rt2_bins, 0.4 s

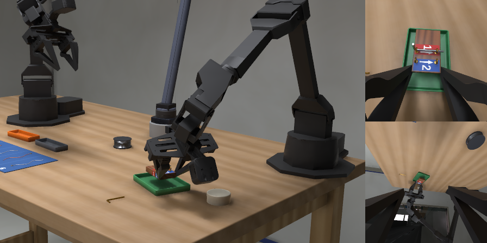R 337 -89 239, 6 68 -73, -100 -1 -10, 65. L 417 266 37, -29 -49 -82, -86 51 0, 39. Camera 1360 837 391, -85 -49 -21, -50 87 2

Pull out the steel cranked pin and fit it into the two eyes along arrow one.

0 128 128 128 128 128 128 3 125 127 112 128 128 127 121
